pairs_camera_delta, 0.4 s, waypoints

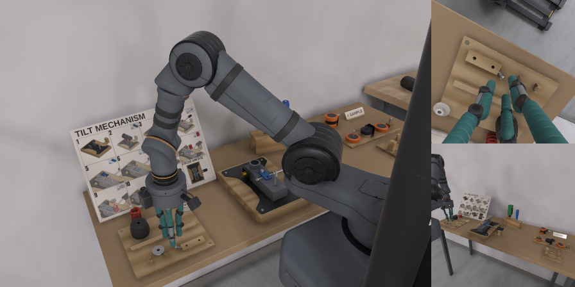R -120 253 970, 2 85 53, 13 52 -84, 29. Base. Camera 772, -5 -85 -52

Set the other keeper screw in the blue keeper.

position x=-1 y=+8 z=+4 rotation rx=-0.6 ry=-1.3 rz=-1.9 grip=-6
